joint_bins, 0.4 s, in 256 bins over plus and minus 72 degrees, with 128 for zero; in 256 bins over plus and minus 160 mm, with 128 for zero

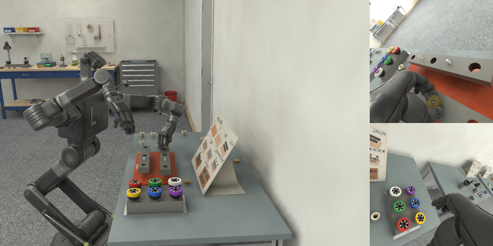R joints 133 71 -94 101 -104 97 -128, 474 -431 321, 0 0 -100, 88 -47 0, 96, tips 15 -12 123, 21 106 124, 4 106 125, -13 107 122, -28 104 102. L joints 89 25 -82 81 112 -71 -54, 493 11 91, 0 0 -100, 26 97 0, 21, tips 19 -28 124, 24 -65 125, 6 -64 125, -10 -43 56, -22 -42 51. Torso joints 225. Base. Camera 1093 -1653 706, -27 93 -26, 96 28 -1

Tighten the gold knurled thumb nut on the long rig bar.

128 128 128 128 128 128 128 255 128 128 128 128 128 128 128 128 128 128 128 128 128 128 128 127 124 130 121 131 119 115 14 127 128 127 128 129 127 128 128 128 128 128 128 128 128 128 128 128 128 128
